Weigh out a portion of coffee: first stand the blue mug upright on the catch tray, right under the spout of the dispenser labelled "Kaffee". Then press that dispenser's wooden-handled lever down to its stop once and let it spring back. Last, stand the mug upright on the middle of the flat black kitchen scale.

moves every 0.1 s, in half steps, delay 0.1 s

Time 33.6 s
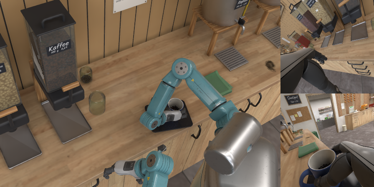C552 R576862514518556581598500478074t515502624i521592625m504592625e574788514 L513798390500600500598500478096t515512623i521394624m504394625e530774316

R500500500t500499500i500502500m500502500
Rt500494500i500505500m500506500
Rt500489500i500507501m500510500
Rt500487498i500511499m500512500
Ri500508499
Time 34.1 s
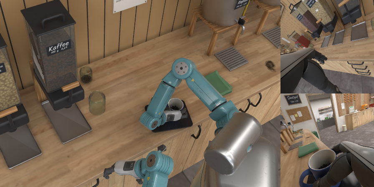C552 R576862514518556581598500478095t515492624i521601626m504602625e574788514 L513798390500600500598500478096t515512623i521394624m504394625e530774316

Rt500496499
Ri500503499
hold
hold
hold
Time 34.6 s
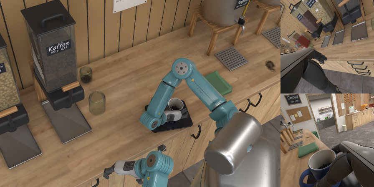C552 R576862514518556581598500478096t515488623i521606624m504606625e574788514 L513798390500600500598500478096t515512623i521394624m504394625e530774316

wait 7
R495488484
R492476466
R489462454
R487450448
R487436445500502500500
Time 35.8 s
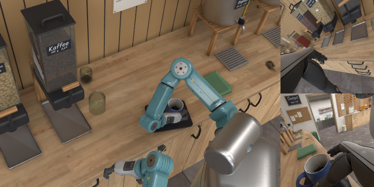C552 R574855506518556581598500479096t515488623i521606624m504606625e572785511 L513798390500600500598500478096t515512623i521394624m504394625e530774316

R487422445
R490418453
R492422461
R493440473
R494458482
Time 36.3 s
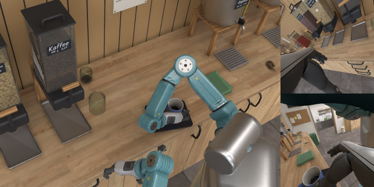C552 R571834493518556581598500478096t515488623i521606624m504606625e572772504 L513798390500600500598500478096t515512623i521394624m504394625e530774316

R497478490
hold
hold
hold
hold
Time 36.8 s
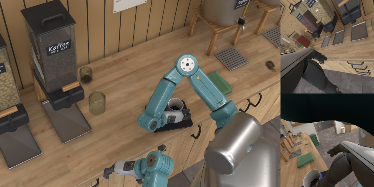C552 R571831491519556581597500478096t515488623i521606624m504606625e572770503 L513798390500600500598500478096t515512623i521394624m504394625e530774316

hold
hold
hold
hold
hold
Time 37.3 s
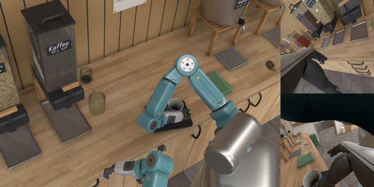C552 R571831491519556581597500478096t515488623i521606624m504606625e572771503 L513798390500600500598500478096t515512623i521394624m504394625e530774316

done
